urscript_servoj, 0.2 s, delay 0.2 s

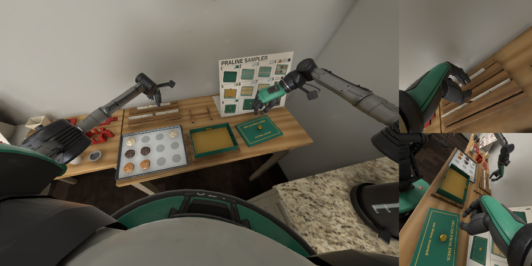R joints 70 37 -79 54 115 -78 -91, 533 -209 150, 0 -1 -100, -18 98 -1, 4, tips 15 34 125, 16 61 126, 6 44 74, -10 40 66, -21 39 59. L joints 42 37 -46 71 25 -62 48, 600 318 81, -4 4 -100, -93 -36 2, 15, tips 15 -32 124, 24 -62 126, 7 -62 125, -10 -40 66, -21 -39 60. Torso joints 423. Base. Head 8 56. Camera 73 10 610, 55 8 -83, 14 -99 0
servoj([1.2292, 0.6413, -1.3716, 0.9431, 2.0033, -1.3695, -1.5810]) # right
rq_move(245) # right
set_thumb([0.015, 0.034, 0.125]) # right
set_index([0.016, 0.061, 0.126]) # right
set_middle([0.006, 0.044, 0.074]) # right
set_ring([-0.010, 0.040, 0.066]) # right
set_little([-0.021, 0.039, 0.059]) # right
servoj([0.7353, 0.6440, -0.8082, 1.2372, 0.4283, -1.0906, 0.8408]) # left
rq_move(214) # left
set_thumb([0.015, -0.032, 0.124]) # left
set_index([0.024, -0.062, 0.126]) # left
set_middle([0.007, -0.062, 0.125]) # left
set_ring([-0.010, -0.040, 0.066]) # left
set_little([-0.021, -0.039, 0.060]) # left
set_torso([0.423])
set_base([0.000, 0.000, 0.0000])
set_head([0.1386, 0.9711])

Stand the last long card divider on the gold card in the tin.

servoj([1.2288, 0.6424, -1.3715, 0.9445, 2.0035, -1.3696, -1.5808]) # right
rq_move(244) # right
set_middle([0.006, 0.043, 0.074]) # right
servoj([0.8073, 0.6050, -0.7690, 0.9630, 0.5292, -0.9137, 0.6579]) # left
set_thumb([0.015, -0.031, 0.124]) # left
set_middle([0.007, -0.063, 0.125]) # left
set_base([0.000, 0.000, 0.0003])
